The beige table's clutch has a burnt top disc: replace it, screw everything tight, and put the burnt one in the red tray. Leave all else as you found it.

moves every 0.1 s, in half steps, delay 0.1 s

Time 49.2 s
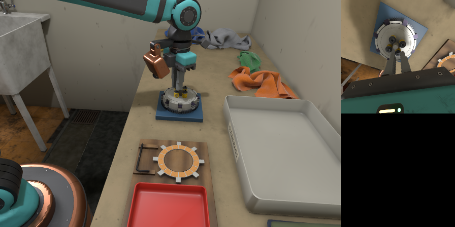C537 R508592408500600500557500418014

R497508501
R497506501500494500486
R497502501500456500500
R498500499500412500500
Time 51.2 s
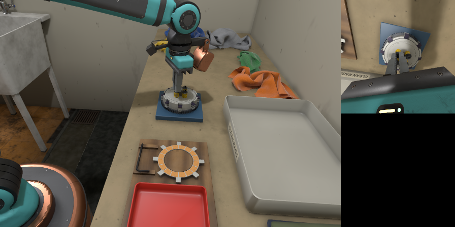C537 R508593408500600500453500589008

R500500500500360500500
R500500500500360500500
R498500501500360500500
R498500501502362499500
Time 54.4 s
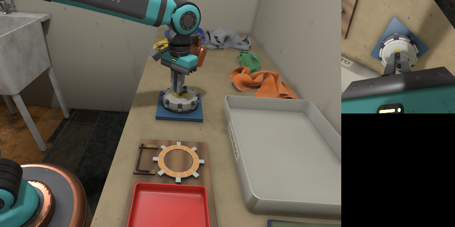C537 R508593408500600500441500580014

R497498500500638500500
R498498499500638500500
R498498500500638500500
R498498500500638500500
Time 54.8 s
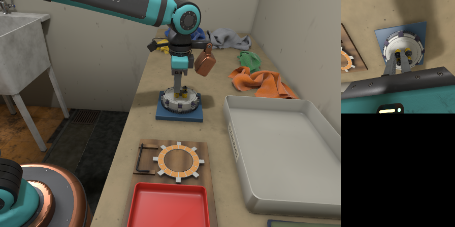C537 R508594408500600500507500600014

R498498500500638500500
R498498501499638498500
R499498498499638498500
R499498499500638500500
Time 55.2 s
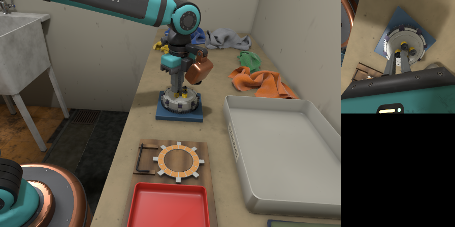C537 R508594408500600500577500563014

R498498499499640502500
R500498500499636502500
R500498500500628500500
R498498500500568500500
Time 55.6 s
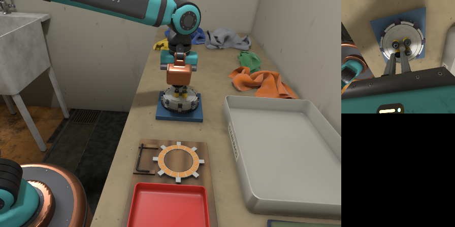C537 R508594408500600500599500488014

R498496498500488500486
R497496499500416500500
R498498501500378500500
R498498500500364500500
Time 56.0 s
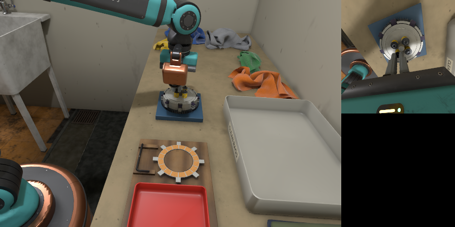C537 R508594408500600500600500494008

R498498500500362500500
R498498500500362500500
R498498499500362500500
R498498499500360500500
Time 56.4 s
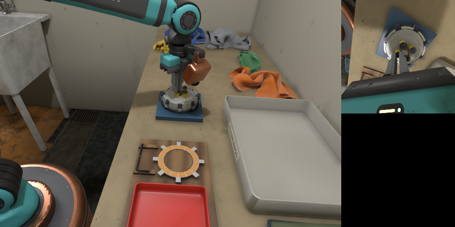C537 R508593408500600500573501568008

R499498498502360499500
R497498499502362499500
R498498501502362499500
R498498500500362500500
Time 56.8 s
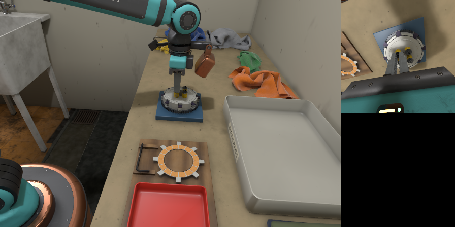C537 R508593408500600500491500600008

R498498500500362500500
R498498499500362500500
R498498499500362500500
R498498499500360500500
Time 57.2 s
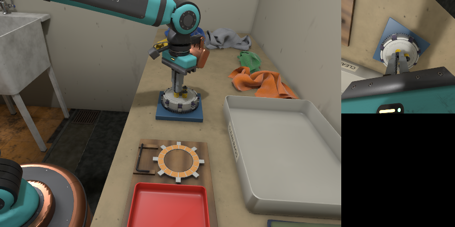C537 R508593408500600500421501562008

R499498498500360500500
R498498501500362500500
R498498501500362500500
R498498500500362500500
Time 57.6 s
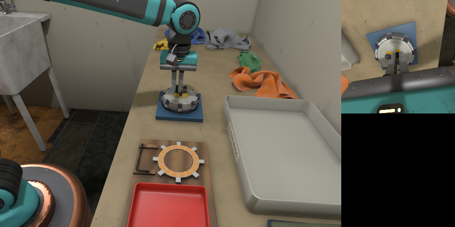C537 R508593408501600500400501495008

R498498500500362500500
R498498499500362500500
R498498499500362500500
R499498499500360500500
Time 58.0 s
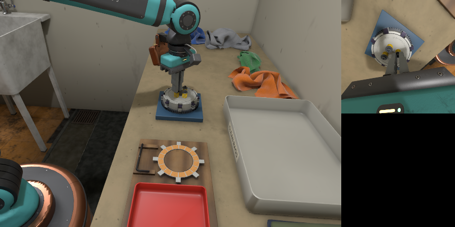C537 R508593408500600500443501418008

R497498500500360500500
R498498501500386500500
R498498500500430500500
hold
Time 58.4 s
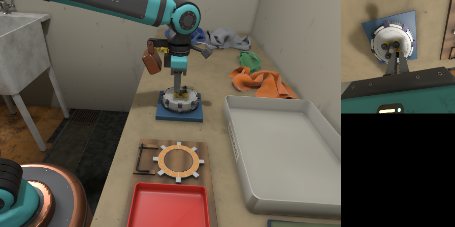C537 R508593408500600500508500400008

R498498500500492500500
hold
hold
R498498500500546500510
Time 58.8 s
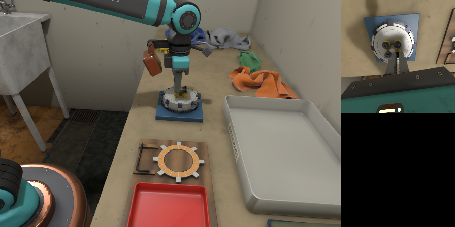C537 R508593408500600500511500401008

R498498500500590500506
R498498500500626500500
R498498500500636500500
R499498498500638500500
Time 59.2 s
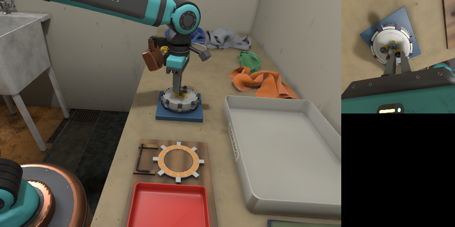C537 R508593408500600500462500407014

R499498498500638500500
R499498498500638500500
R497498500500638500500
R498498499500638500500
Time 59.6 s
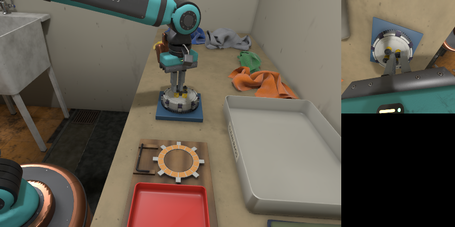C537 R508593408500600500407500464014

R498498499500640500500
R498496500500640498500
R498496500500638498500
R497496499499638498500
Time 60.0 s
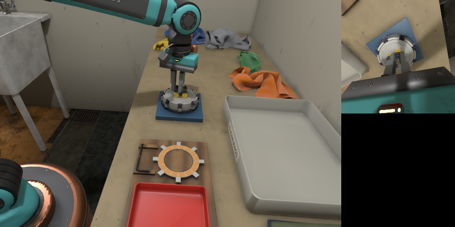C537 R508593408500600500415500552014

R499498498500638500500
R499498499500638500500
R498498499500638500500
R498498499500638500500
